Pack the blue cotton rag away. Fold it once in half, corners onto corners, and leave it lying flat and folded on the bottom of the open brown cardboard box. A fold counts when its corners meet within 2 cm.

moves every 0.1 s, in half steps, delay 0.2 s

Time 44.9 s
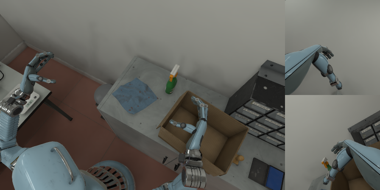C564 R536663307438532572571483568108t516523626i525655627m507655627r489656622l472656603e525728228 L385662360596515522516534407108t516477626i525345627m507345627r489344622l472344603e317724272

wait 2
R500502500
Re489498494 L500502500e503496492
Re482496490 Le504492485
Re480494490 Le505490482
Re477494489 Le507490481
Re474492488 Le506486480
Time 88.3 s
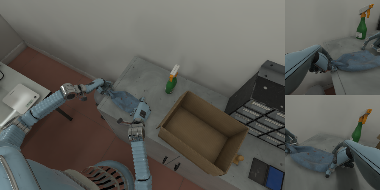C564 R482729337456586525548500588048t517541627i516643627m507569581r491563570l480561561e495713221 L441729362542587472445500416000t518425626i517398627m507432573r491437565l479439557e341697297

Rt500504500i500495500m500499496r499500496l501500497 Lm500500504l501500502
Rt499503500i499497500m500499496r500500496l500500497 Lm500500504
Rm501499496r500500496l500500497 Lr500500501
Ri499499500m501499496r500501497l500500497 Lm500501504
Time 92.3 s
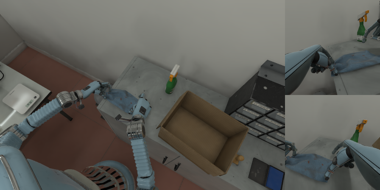C564 R482717337456586524548501588057t517533627i516644628m507569581r490563571l479561563e498711225 L437728359546587485449513415014t517439627i516386627m507430582r491437571l480439562e337701288

L496506495t498508500i500494500
L497504493t498507500i500495500
L497504493t498509500i500493500
L497506495t498509500i500493500
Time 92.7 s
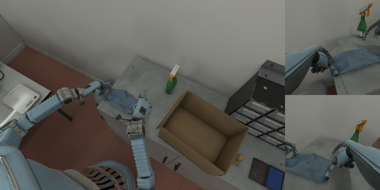C564 R482717337456586524548501588057t517533627i516644628m507569581r490563571l479561563e498711225 L437729358541588476449501414020t517442628i517380627m507431582r491437571l480439562e337698293

L497506495
Lt498505500
Lt499502500i500500501
Lt500495500i500507500m500500497r499500498l500500499
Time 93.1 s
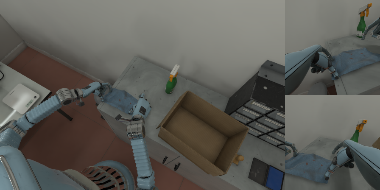C564 R482717337456586524548501588057t517533627i516644628m507569581r490563571l479561563e498711225 L436728357541588476449500414032t516450628i517372627m507431582r491437571l480439562e336698292

Lt500489500i501515500m500501496r499501496l501500496
Lt500483500i501521499
L500506500500500500500t500485499m501501496r500500496l501500496
Li500508500m501501496r500500496l501500497
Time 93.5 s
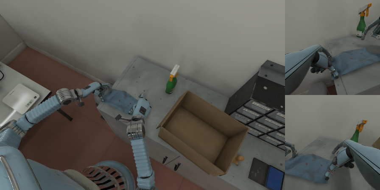C564 R482717337456586524548501588057t517533627i516644628m507569581r490563571l479561563e498711225 L436729357540588476449500414027t517448628i517378627m507431581r490437569l479439561e336698292

L500504500t499488497i500508499m501501496r500500496l501500497
Lt498491498i499504500m500501496r500500496l501500497
Lt498494500m500501496r500500496l500500497
Lm500501496l500499497
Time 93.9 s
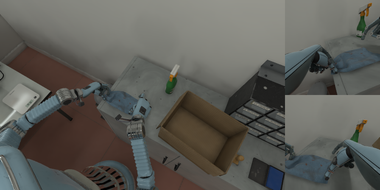C564 R482717337456586524548501588057t517533627i516644628m507569581r490563571l479561563e498711225 L436729357540588476449500414001t518431627i517396626m507431578r491438564l479439556e336698292

Lt499499500i500499501r499498499l500499499
Lt498501499m501501496r499498501l501500501
Lt498499499i500503501m501500497r499499503l501500503
Lm501500500r500500504l501501503
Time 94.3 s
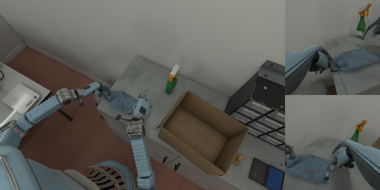C564 R482717337456586524548501588057t517533627i516644628m507569581r490563571l479561563e498711225 L436729357540588476449500414000t519425627i517397626m506432576r491437561l479438553e336698292

Li500502501m500499502r500500504l501501503
Lm500500503r500500503l501500503
Lm500500503r500500503
Lm500500503l501500502
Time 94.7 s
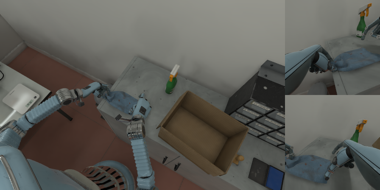C564 R482717337456586524548501588057t517533627i516644628m507569581r490563571l479561563e498711225 L436729357541588476449500414000t518425626i517399627m507432574r491437566l479439558e336698292

Lt498509503i498491503r500500502
L500502500t498528505i498469505m500499503r500500503l501500502
L501504502t499542502i497455501l501500502
L501508502t500536499i500453497m500499503r500500503l501500502
L502510504t500529496i501462492m500500504
